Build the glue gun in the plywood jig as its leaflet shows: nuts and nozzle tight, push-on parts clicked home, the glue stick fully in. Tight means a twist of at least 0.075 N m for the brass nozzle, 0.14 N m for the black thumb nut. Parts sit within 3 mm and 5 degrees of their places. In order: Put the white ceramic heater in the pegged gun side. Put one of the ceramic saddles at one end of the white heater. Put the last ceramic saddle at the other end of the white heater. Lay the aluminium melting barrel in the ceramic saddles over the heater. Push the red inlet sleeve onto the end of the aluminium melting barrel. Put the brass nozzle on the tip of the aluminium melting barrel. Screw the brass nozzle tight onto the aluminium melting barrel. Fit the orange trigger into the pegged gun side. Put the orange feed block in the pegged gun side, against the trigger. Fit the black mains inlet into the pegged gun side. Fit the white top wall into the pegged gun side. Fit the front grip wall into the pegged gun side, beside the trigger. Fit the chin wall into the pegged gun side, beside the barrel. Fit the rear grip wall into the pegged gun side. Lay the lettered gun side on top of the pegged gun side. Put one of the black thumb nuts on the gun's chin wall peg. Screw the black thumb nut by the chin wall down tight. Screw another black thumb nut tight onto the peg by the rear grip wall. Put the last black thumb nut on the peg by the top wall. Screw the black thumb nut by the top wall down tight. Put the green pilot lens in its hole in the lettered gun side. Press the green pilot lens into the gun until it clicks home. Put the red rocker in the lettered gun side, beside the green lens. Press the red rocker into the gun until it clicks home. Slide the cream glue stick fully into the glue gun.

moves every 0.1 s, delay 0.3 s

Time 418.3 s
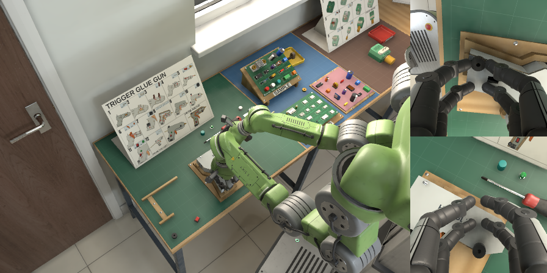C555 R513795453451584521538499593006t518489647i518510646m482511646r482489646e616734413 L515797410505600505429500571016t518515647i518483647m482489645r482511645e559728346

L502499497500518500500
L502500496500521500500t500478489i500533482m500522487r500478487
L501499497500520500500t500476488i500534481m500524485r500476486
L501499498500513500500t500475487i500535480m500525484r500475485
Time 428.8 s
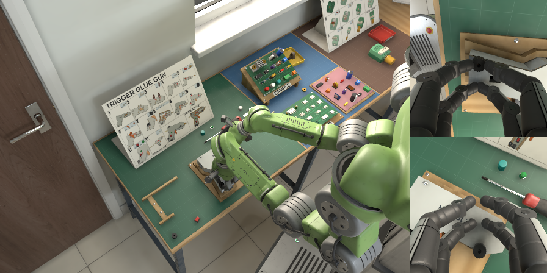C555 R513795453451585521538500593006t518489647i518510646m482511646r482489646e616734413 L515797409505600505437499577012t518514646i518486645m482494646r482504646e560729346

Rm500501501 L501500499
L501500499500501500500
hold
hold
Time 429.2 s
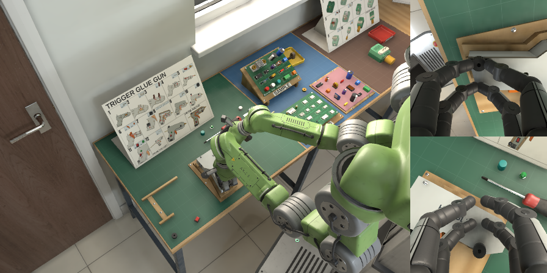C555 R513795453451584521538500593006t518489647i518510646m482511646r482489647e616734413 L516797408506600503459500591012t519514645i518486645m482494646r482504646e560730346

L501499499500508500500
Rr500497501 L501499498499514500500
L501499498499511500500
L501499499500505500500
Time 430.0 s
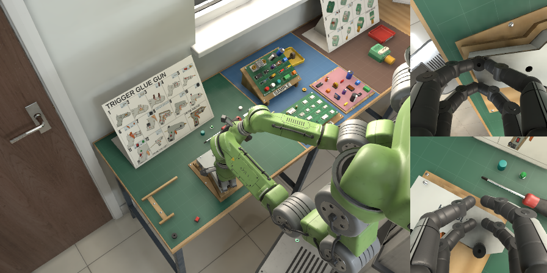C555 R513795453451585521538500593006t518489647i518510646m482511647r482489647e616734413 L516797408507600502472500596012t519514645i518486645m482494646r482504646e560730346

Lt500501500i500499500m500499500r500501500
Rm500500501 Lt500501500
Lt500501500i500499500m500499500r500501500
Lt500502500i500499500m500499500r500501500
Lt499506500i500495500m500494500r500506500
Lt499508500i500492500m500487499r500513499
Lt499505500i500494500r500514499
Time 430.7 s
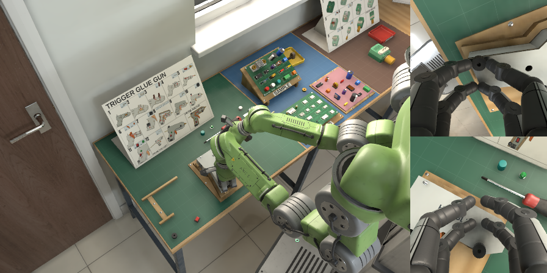C555 R514795453451584521538499593006t518489647i518510646m482511647r482489647e616734413 L516797408507600502472500596018t520517646i518483646m482492647r482507647e560730346

Lt500501500i500498500m500492500
Lt500498500i500501500r500505500
Rr500498501
hold
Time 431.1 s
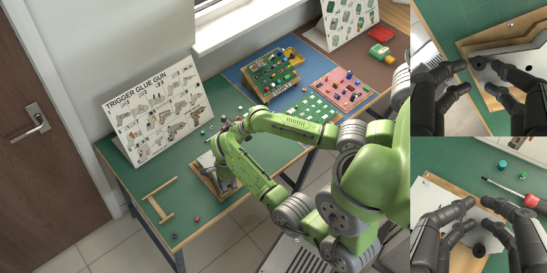C555 R514795453451584521538499593006t518489647i518510646m482511647r482489647e616734413 L516797408507600502472500596031t518524646i518477646m482480646r482520646e560730346

Rm500501500
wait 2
Rm500501501r500499502 L499499501500486500500
L498499503500472500500
L497499504500466500500
L497499504500468500500
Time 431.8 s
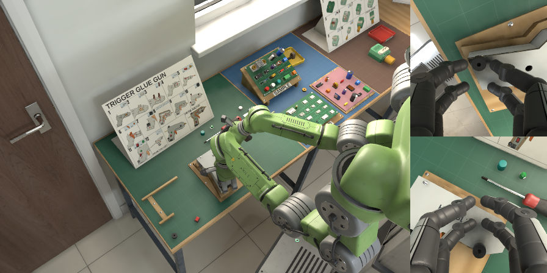C555 R513795453451584521538500593006t518489647i518510646m482511646r482489646e616734413 L516797408506600502466500594028t519522646i518478646m482479646r482521646e560730346

Rr500498501 L499499503500479500500
L500500501
hold
hold
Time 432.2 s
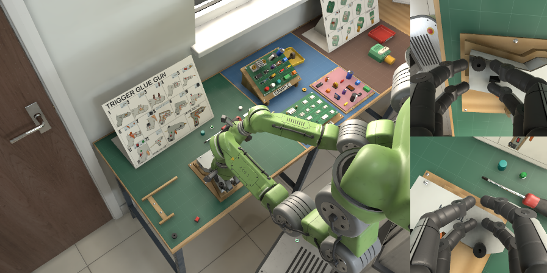C555 R513795453451585521538500593006t518489647i518510646m482511647r482490647e616734413 L515796409505600505432500573028t519522646i518478646m482479646r482521646e559729346

Rr500498501 L501500499t500499500i500501500m500502500r500498500
Rm500501500 L501501500t500493500i500507500m500504500r500496500
Lt500490500i500510500m500504500r500496500
L500500500t500496500i500504500m500504500r500496500
Lt500502500i500499500m500504500r500496500
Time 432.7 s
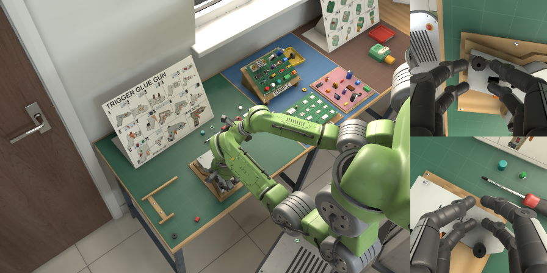C555 R513795453451585521538500593006t518489647i518510646m482511647r482489647e616734413 L515797409505600505430500571027t519522646i518478646m482479646r482521646e559728346

Rr500497501 Lm500504500r500496500
Lm500504500r500496500
Lm500504500r500496500
Rm500500501 Lm500505500r500496500
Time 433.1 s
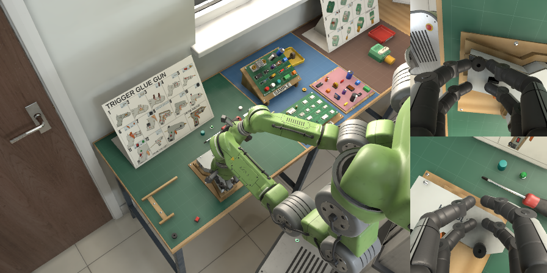C555 R513795453451585521538500593006t518489647i518510646m482511647r482489647e616734413 L515797409505600505430500571019t519517646i518482646m482485646r482516646e559729346

Lm500505500r500496500
Lm500505500r500495500
Rm500501500 Lm500505500r500495500
Lm500504500r500495500
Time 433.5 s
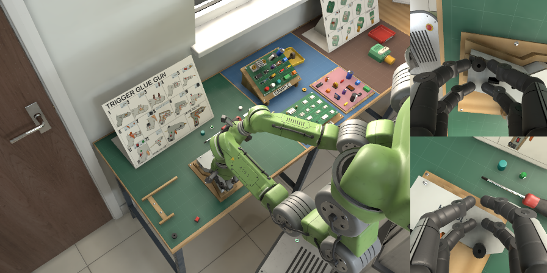C555 R513795453451585521538500593006t518489647i518510646m482511647r482489646e616734413 L515797409505600505430500571020t519518646i518482646m482490646r482511646e559729346

Lt500494498i500508497m500508496r500493496
Lt500483493i500523490m500522487r500478487
Rr500498502 Lt500501500i500500501m500502499r500498499
Lt500491497i500514495m500516493r500484493
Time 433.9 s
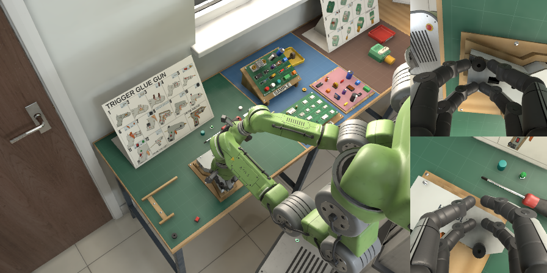C555 R513795453451584521538499593006t518489647i518510646m482511646r482489646e616734413 L515797409505600505430500571020t519518646i518482646m482493647r482507647e559729346

Rr500498502 Lt500481491i500528486m500529482r500471482
Rm500500501 Lt500474486i500536478m500537473r500463473
Lt500478489i500532482m500534477r500466477
Lt500477488i500533481m500535475r500465476
Lt499476487i500534479m500537473r500464474
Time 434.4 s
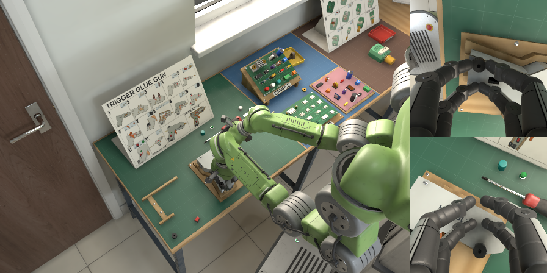C555 R513795453451584521538500593006t518489647i518510646m482512646r482489647e616734413 L515797409505600505430500571013t519515645i518486645m482495646r482505646e559729346

L501499501500503500500
L502499500500506500500
L503499499500513500500
Rr500497501 L503499499500519500500
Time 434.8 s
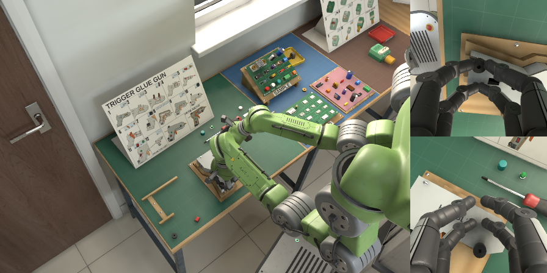C555 R513795453451585521538499593006t518489647i518510646m482511647r482489647e616734413 L514797409505600505431500572012t519514645i518486645m482496646r482505646e559729346

L503499498500522500500
L503499498500520500500
L502499498500513500500
hold
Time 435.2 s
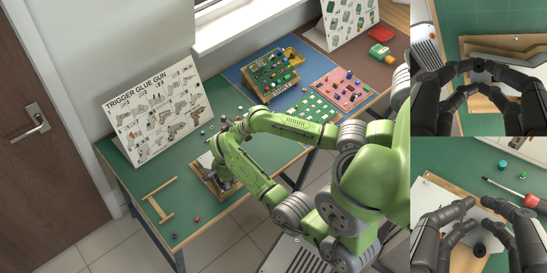C555 R513795453451585521538499593006t518489647i518510646m482511647r482489647e616734413 L515797408506600503449500586012t518514645i518486645m482496646r482505646e559729346

Rm500501500
hold
L500499500500502500500
L501499499500508500500
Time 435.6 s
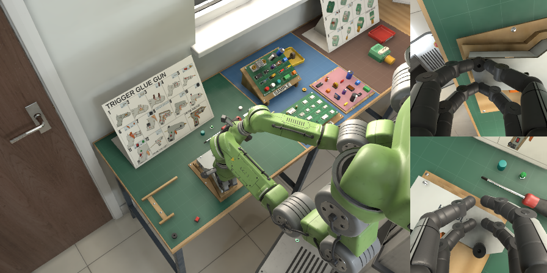C555 R514795453451585521538499593006t518489647i518510646m482511647r482489647e616734413 L516797408507600503459500591012t519514645i518486645m482496646r482505646e560730346

L501499498500513500500
L501499498500510500500
hold
hold
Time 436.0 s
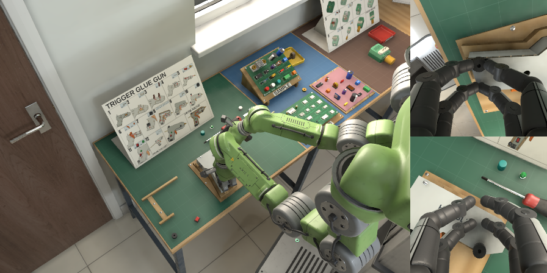C555 R513795453451585521538499593006t518489647i518510646m482511646r482489646e616734413 L516797408507600502468500595012t519514645i518486645m482496646r482505646e559730346

Lt500482492i500527486m500529482r500471482
Lt500494497i500510496m500511495r500489495
Lt500501500i500499500m500499500r500501500
Lt499501500i500499500
Lt499501500i500499500m500499500r500501500
Lt500502500i500498500m500499500r500501500
Rr500498502 Lt500506500i500494500m500494500r500506500
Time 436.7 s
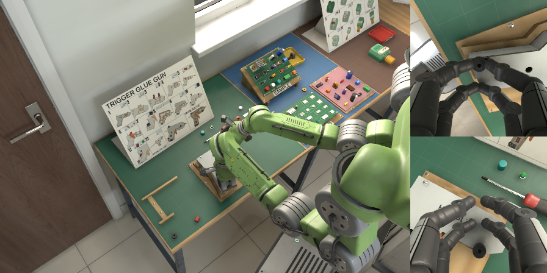C555 R513795453451584521538500593006t518489647i518510646m482511646r482489646e616734413 L516797407507600502471500596016t519516645i518484646m482494647r482507646e559730346

Lt500507501i500493501m500487500r500513500
Lt500505501i500496501m500487500
Rm500500501 Lt500501501i500499501
Lt500498500i500501500r500504500
hold
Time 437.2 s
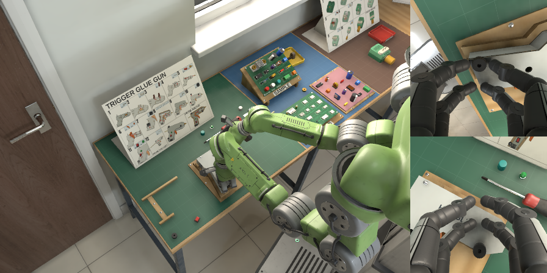C555 R513795453451584521538500593006t518489647i518510646m482511647r482489647e616734413 L516797407507600502471500596029t519523646i518478646m482485647r482516646e559730346

Rr500497501
hold
L500499500
Rm500501500
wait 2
